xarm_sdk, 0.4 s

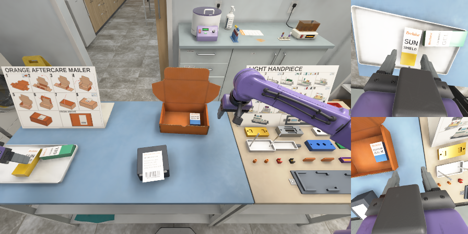R 556 -220 153, 26 -1 -96, -6 -100 0, 60. L 394 622 73, 26 -1 -97, -1 -100 1, 66. Base. Head 0 49. Camera 128 0 629, 66 0 -75, 0 -100 0
right.set_servo_cartesian([556.1, -219.6, 153.2, -179.7, -15.2, -3.4])
right.set_gripper_position(546)
left.set_servo_cartesian([393.6, 622.5, 73.4, 179.7, -15.1, -0.3])
left.set_gripper_position(599)
base.move(0.0, 0.0, 0.0)
head.move(0.1, 48.7)

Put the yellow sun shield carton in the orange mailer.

right.set_servo_cartesian([556.6, -219.5, 153.0, -179.7, -15.2, -3.4])
left.set_servo_cartesian([395.0, 621.9, 28.2, 179.7, -15.1, -0.4])
